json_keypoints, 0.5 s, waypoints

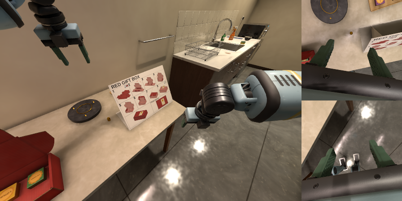R 442 -188 177, 24 0 -97, 0 -100 0, 70. L 590 305 413, 23 7 -97, 29 -96 0, 70. Base. Head 0 42. Camera 174 1 568, 74 0 -67, 0 -100 0
{"right": {"points": [412.8, -188.0, 293.7, 442.1, -142.6, 177.5, 442.1, -232.5, 177.1]}, "left": {"points": [563.0, 297.3, 529.4, 603.4, 262.1, 413.0, 577.1, 348.3, 412.7]}, "base": [0.0, 0.0, 0.000], "head": [0.000, 0.733]}

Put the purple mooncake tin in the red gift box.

{"right": {"points": [412.6, -189.0, 293.5, 441.7, -143.5, 177.3, 441.7, -233.5, 176.9]}, "left": {"points": [562.3, 295.8, 529.8, 603.0, 260.9, 413.4, 576.7, 347.0, 413.2]}, "base": [105.7, -40.6, -0.254]}
